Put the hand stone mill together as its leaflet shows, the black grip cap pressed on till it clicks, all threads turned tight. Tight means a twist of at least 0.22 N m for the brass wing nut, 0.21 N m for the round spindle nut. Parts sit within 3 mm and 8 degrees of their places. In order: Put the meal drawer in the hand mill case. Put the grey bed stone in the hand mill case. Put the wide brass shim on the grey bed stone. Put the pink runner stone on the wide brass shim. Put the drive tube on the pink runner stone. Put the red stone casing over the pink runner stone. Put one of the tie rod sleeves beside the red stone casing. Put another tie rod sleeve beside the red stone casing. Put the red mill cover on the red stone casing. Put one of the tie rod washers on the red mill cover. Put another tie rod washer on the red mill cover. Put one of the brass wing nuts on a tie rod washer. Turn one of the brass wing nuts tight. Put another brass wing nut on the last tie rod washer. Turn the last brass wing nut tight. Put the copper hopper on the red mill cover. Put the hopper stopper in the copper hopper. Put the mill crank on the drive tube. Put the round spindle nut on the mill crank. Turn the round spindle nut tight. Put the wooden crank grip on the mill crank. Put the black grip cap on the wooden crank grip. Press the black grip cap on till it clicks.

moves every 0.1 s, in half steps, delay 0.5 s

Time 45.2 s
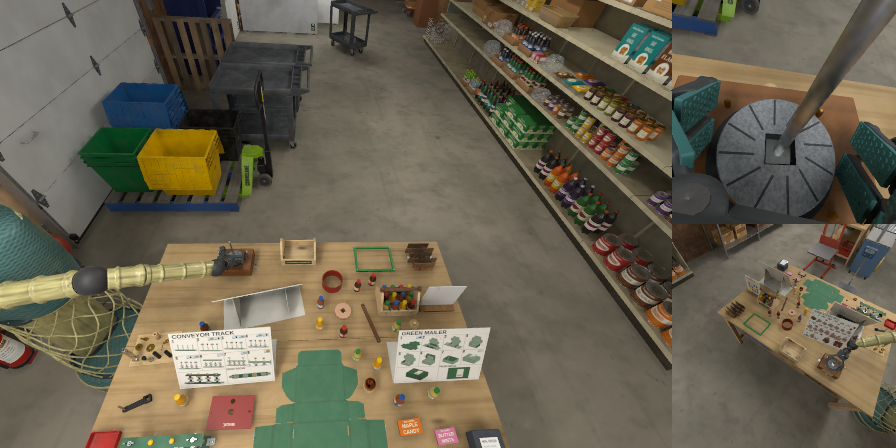C549 R374858496512560579599500485104e281762394

R500460500
R500442500
R500432500
R500406500
R500384500
R500372500
R500378500
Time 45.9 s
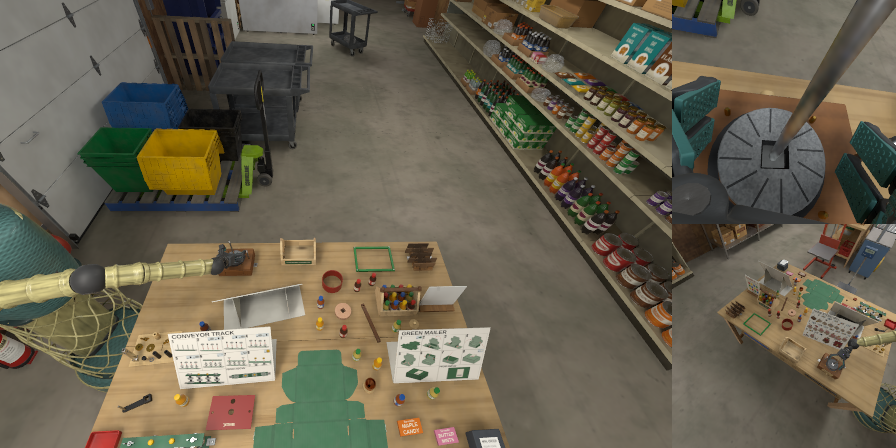C549 R374851496512560579599500485104e280756394

R500408500500498500500
R500440500
R500472500
hold
R500500500
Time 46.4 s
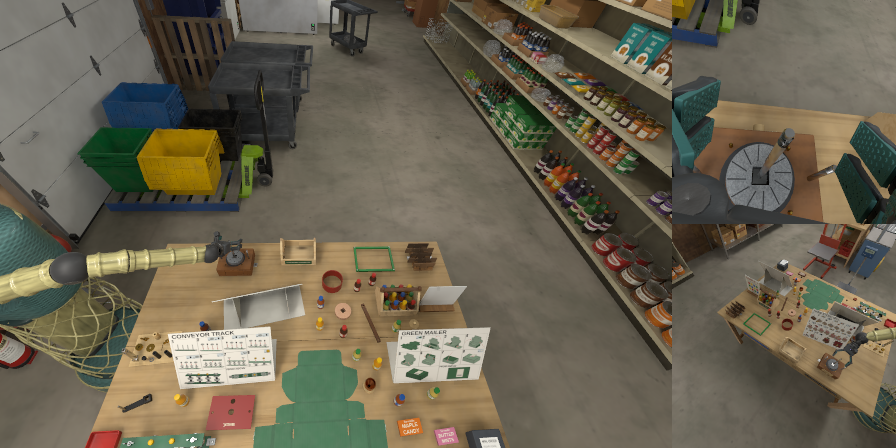C549 R374824496513560579599499485104e276739394

hold
B499500501
R500500500 B495500509
B486500525
R496500507 B477499542
B470498555
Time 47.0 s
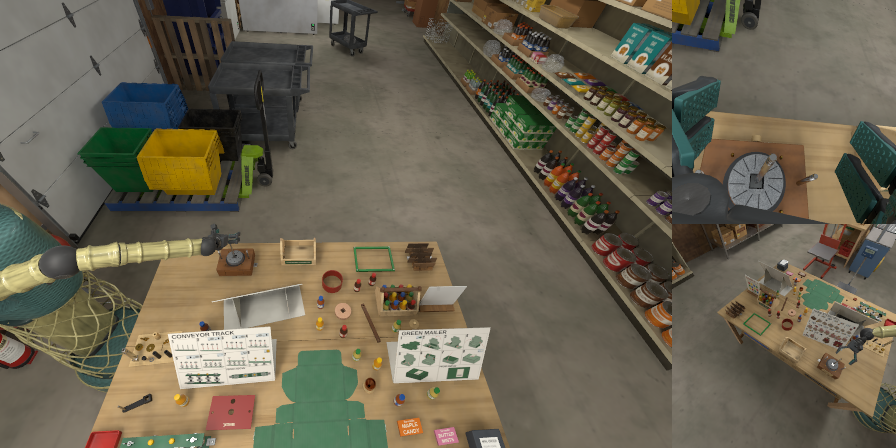C549 R374813496512560579599499485104e273731394

R494498509 B465498563
B464498564
B466498561
R501498498 B471499552
B478499538
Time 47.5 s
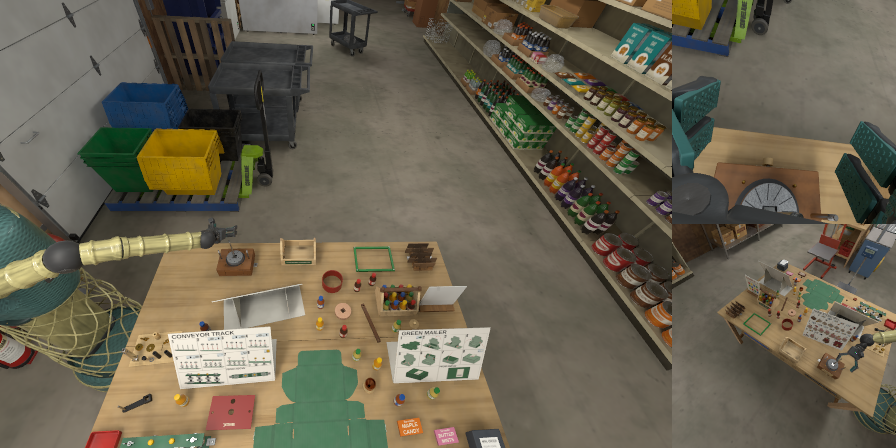C549 R365813512506560580600500493104e270731404

R505500495 B487500522
hold
R508500492
hold
hold
